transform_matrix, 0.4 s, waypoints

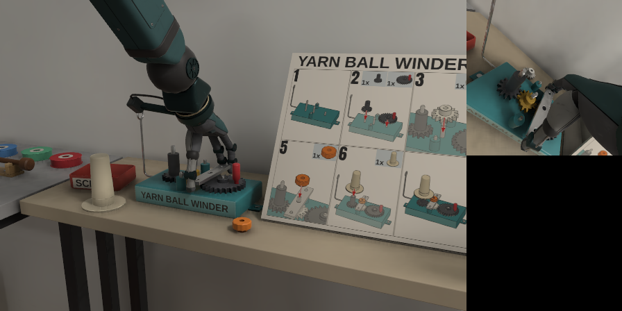R 645 -158 791, 1 -1 -100, 96 -28 1, 96, tips 14 -14 121, 22 111 122, 4 108 124. Base. Camera -150 -388 1062, 94 22 -27, 22 -97 -2
matrix: 0.279 0.960 0.006 0.645 0.960 -0.279 -0.006 -0.158 -0.004 0.007 -1.000 0.791; gripper: 0.096; thumb: 0.014 -0.014 0.121; index: 0.022 0.111 0.122; middle: 0.004 0.108 0.124
base: 0.000 0.000 0.000

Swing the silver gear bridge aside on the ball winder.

matrix: 0.282 0.959 0.006 0.645 0.959 -0.282 -0.006 -0.160 -0.003 0.008 -1.000 0.784; gripper: 0.093; thumb: 0.014 -0.009 0.122; index: 0.021 0.101 0.125; middle: 0.004 0.105 0.124
